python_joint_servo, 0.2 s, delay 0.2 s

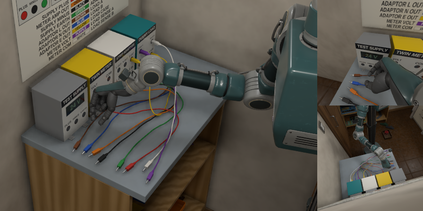R joints 7 26 -8 98 29 -53 46, 571 -198 80, 20 50 -84, 91 -40 -2, 5, tips 15 33 124, 15 61 125, 6 44 74, -10 40 66, -21 39 59. Torso joints 861. Base. Camera 216 921 1104, 12 -76 -63, -98 -20 6
arm.servo_j([0.116, 0.462, -0.139, 1.713, 0.505, -0.932, 0.800])
arm.gripper.move(0.005)
arm.move_thumb(0.015, 0.033, 0.124)
arm.move_index(0.015, 0.061, 0.125)
arm.move_middle(0.006, 0.044, 0.074)
arm.move_ring(-0.010, 0.040, 0.066)
arm.move_little(-0.021, 0.039, 0.059)
torso.move(0.861)
base.move(0.000, 0.000, 0.000)

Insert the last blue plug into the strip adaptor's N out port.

arm.servo_j([0.145, 0.455, -0.215, 1.561, 0.612, -0.791, 0.644])
arm.gripper.move(0.007)
arm.move_thumb(0.014, 0.031, 0.125)
arm.move_index(0.015, 0.062, 0.126)
arm.move_middle(0.006, 0.044, 0.073)
arm.move_ring(-0.010, 0.040, 0.065)
arm.move_little(-0.021, 0.040, 0.059)
